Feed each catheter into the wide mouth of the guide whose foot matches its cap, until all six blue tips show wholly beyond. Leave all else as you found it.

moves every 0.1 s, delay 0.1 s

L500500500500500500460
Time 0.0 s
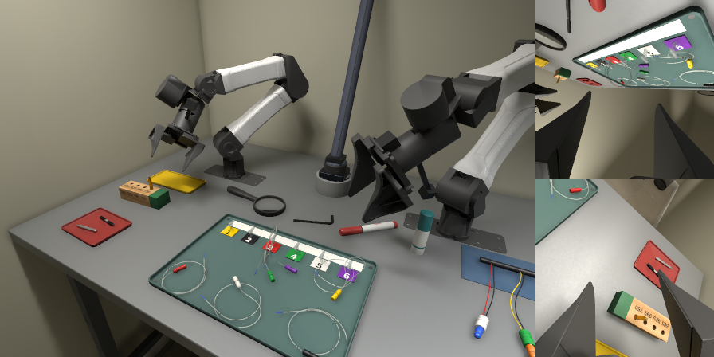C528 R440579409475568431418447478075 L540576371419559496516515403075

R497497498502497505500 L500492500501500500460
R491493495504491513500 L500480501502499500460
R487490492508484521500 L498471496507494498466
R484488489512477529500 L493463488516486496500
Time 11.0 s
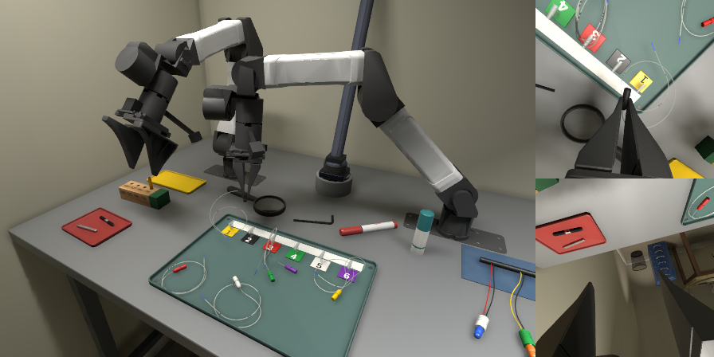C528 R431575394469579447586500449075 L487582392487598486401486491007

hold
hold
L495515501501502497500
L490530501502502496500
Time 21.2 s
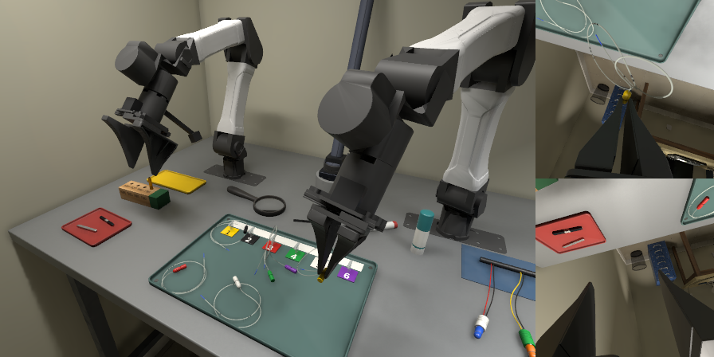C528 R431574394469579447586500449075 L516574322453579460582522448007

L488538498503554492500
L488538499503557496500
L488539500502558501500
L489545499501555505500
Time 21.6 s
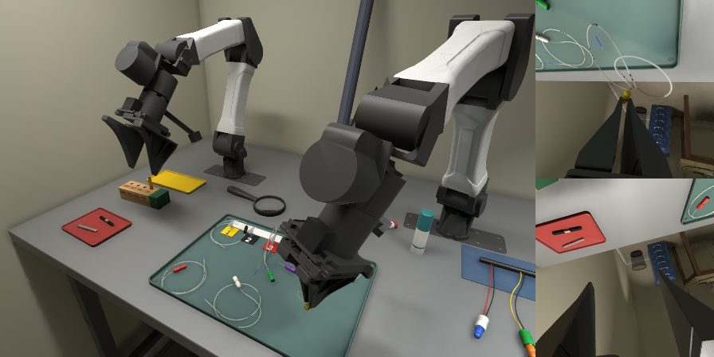C528 R431574394469579447586500449075 L512585320448584484554518418007

L491552500500549508500
L493553502500537508500
L494548503500525507500
L495539502
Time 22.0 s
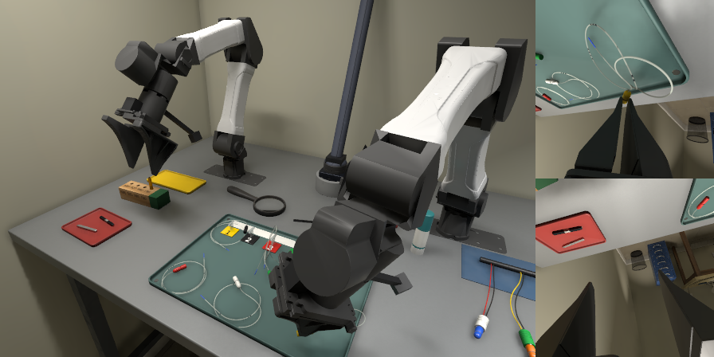C528 R431574394469579447586500449075 L510598320443582508517521404007

L496531500
L496523498
L497517497500503503506
hold
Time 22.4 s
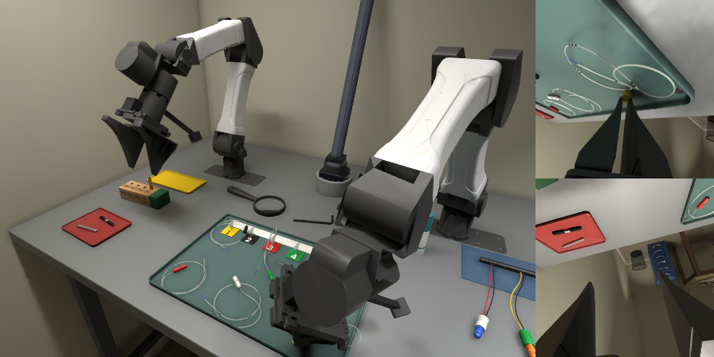C528 R431574394469579447586500449075 L509603320441580512508520402007

hold
hold
L502515500
hold
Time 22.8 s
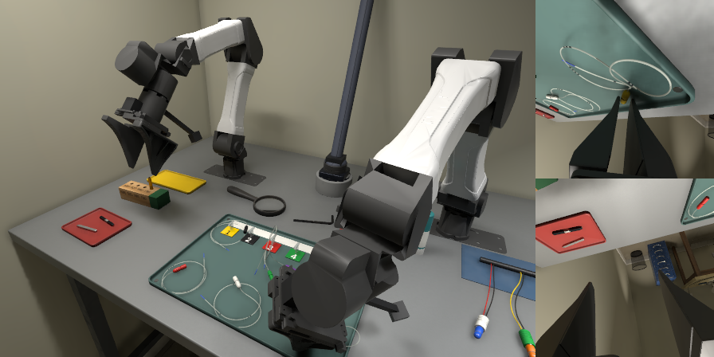C528 R431574394469579447586500449075 L508604320440579512507519402013

hold
L502515500
L501500499500501501500
L499473497499501502500
L498452499496503503500
L495435504494507502500
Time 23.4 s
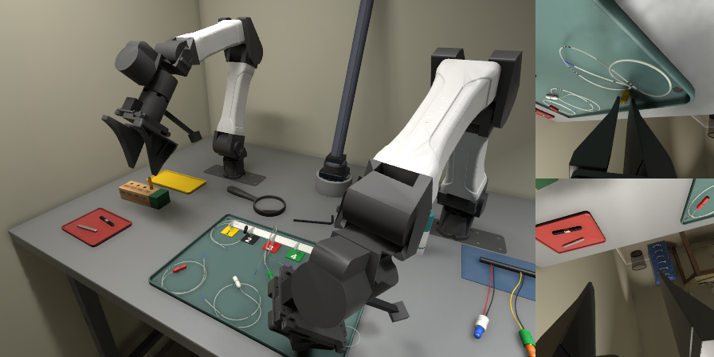C528 R431574394469579447586500449075 L508603320440579512507520402013

L487438514491516501500
L479460530488529498500
L471483548485542495505
L465499562482554494500
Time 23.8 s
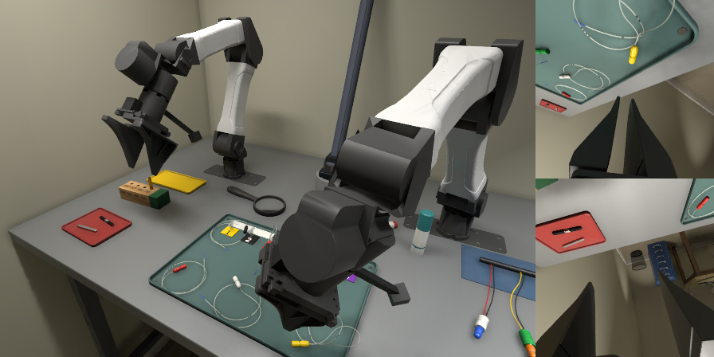C528 R431574394469579447586500449075 L503590321440579513494512401013

L463508565480561494500
L464515560478564495500
L467521551478561497500
L469526540479555500500
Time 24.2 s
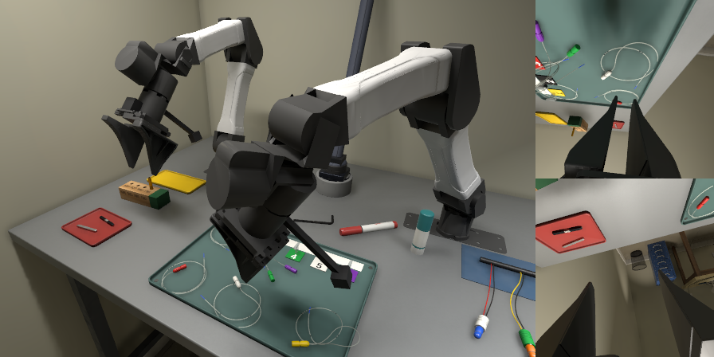C528 R431574394469579447586500449075 L489588341451583527444494417018

L477533528483544501500
L490541516489530499500
L500541506493518497500
L505534501
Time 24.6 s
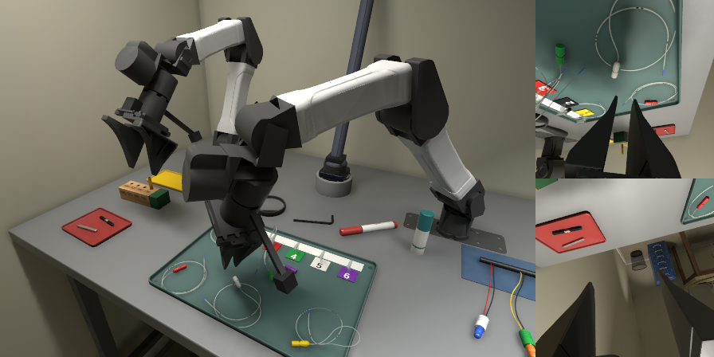C528 R431574394468579447586500449075 L481594351461586533417482447018

L504528498
hold
hold
hold
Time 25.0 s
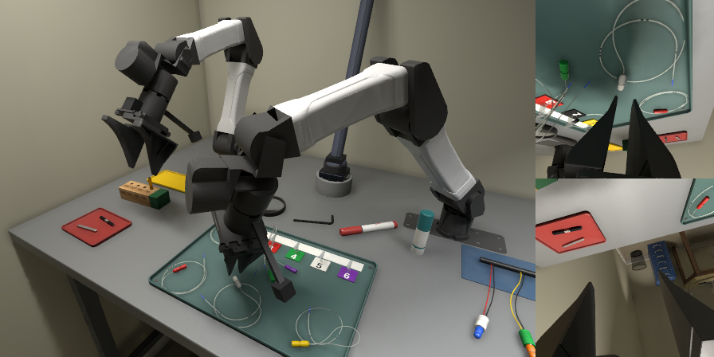C528 R431574394468579447586500449075 L483598352464587533414483452018

hold
L499509499499499502500
L498505500500497506500
L500519502501497504500
L501526502502497502500
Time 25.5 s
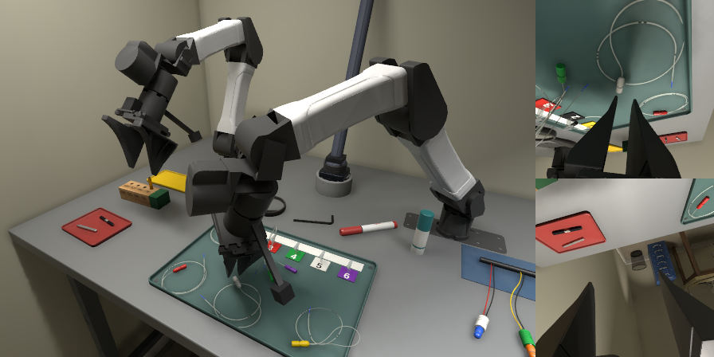C528 R431574394468579447586500449075 L483600351464587533414483452018

L495516500501497503500
L495516500
hold
hold
